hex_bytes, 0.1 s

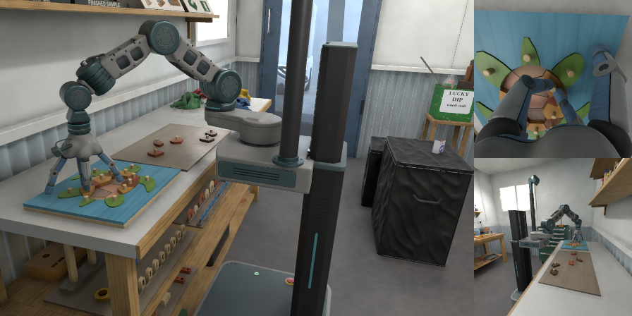R -432 463 942, -2 100 0, -52 -1 86, 6, tips 0 -11 157, 97 0 156, 0 14 156, -97 0 156. Base. Camera 1309, 1 36 93, 100 -3 0

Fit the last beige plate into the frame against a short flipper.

80680B807800800800FFF800800800800800800800800800800800800800800800
